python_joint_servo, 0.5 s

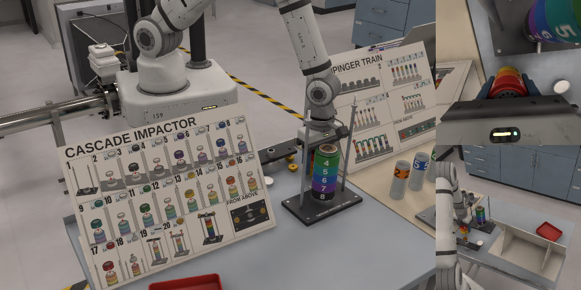R joints -41 46 109 0 24 29, 441 333 36, 1 0 -100, 22 -98 0, 58. Torso joints 542. Base. Camera 1305 -193 683, -83 24 -51, 30 95 -3
arm.servo_j([-0.719, 0.811, 1.903, -0.007, 0.419, 0.506])
arm.gripper.move(0.058)
torso.move(0.542)
base.move(0.000, 0.000, 0.000)

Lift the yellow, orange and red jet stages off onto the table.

arm.servo_j([-0.719, 0.852, 1.892, -0.005, 0.387, 0.504])
arm.gripper.move(0.048)
